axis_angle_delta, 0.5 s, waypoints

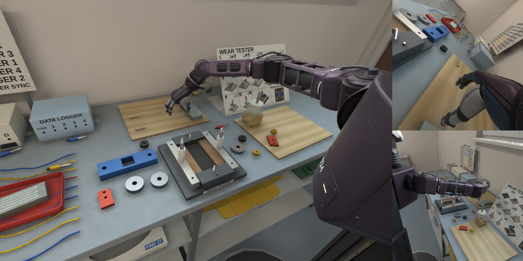R 583 -328 53, 5 -4 -100, 72 70 1, 68, tips 13 -1 105, 20 80 106, 5 80 106, -9 34 55, -18 33 50. Base. Camera 265 322 514, 27 -75 -61, -92 -39 7

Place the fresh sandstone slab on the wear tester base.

position: -1.6 -8.1 -0.3; rotation: -0.44 -0.41 0.80 7.5; gripper: 6.9; thumb: 0.0 0.0 0.0; middle: 0.0 0.0 0.0; ring: 0.0 0.0 -0.1; little: 0.0 0.0 0.0
base: 0.0 0.0 0.0
